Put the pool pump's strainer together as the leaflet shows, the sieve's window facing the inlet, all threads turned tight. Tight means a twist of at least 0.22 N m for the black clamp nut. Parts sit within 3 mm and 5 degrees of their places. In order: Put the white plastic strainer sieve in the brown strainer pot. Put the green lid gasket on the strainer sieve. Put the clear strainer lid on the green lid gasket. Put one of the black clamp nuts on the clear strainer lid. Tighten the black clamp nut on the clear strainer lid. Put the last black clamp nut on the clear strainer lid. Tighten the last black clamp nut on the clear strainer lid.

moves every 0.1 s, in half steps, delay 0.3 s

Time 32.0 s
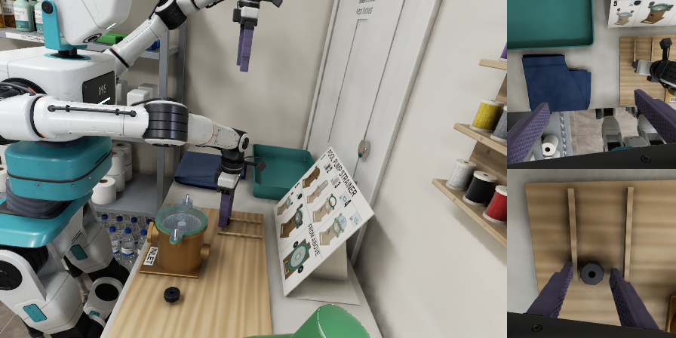C524 R499645473499600500484500401056e464552411 L497535529500600500511500401128e435503552

hold
hold
hold
hold
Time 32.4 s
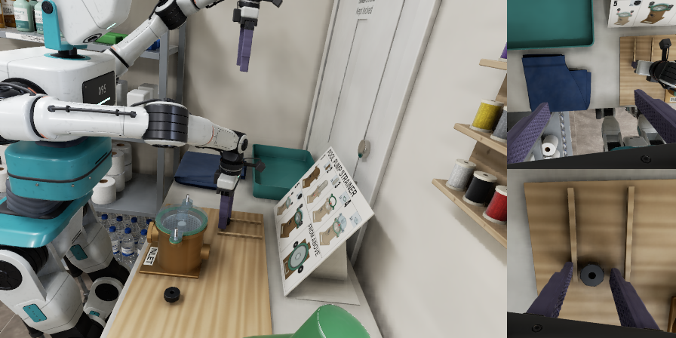C524 R499646473500600500484500401056e464552411 L497535529500600500511500401128e435503552

hold
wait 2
R500468500500490500500
R499436498500482500500
R496420497500474500500
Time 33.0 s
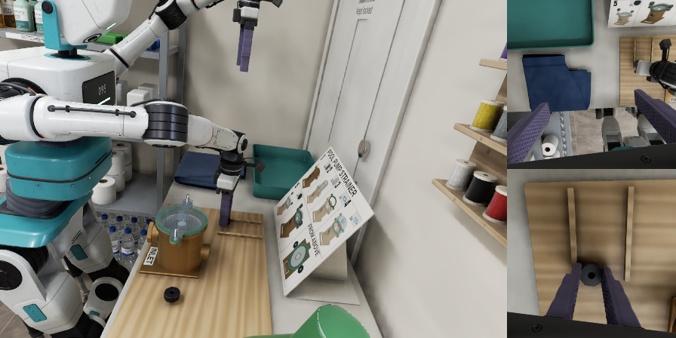C524 R499646473500600500484500401030e464552411 L497535529500600500511500401128e435503552

R492420493498468501500
R486422485498466501500
R478428478501466502500
R470434466501466502500e488454457
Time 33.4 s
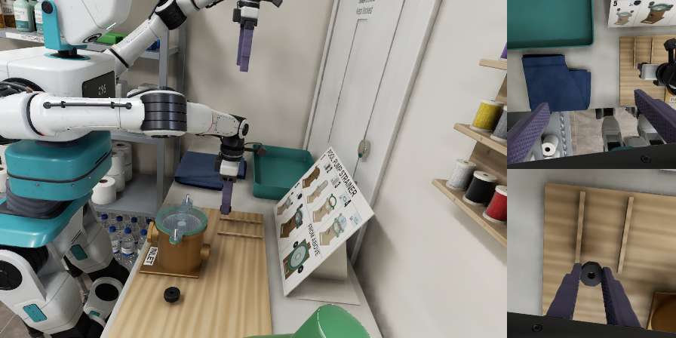C524 R498633472501600500499500400030e464546408 L497535529500600500511500401128e435503552

R462442459498466501500e484458450
R456450452498466501500e482468442
R455454451498466501500
R453454450499466503500
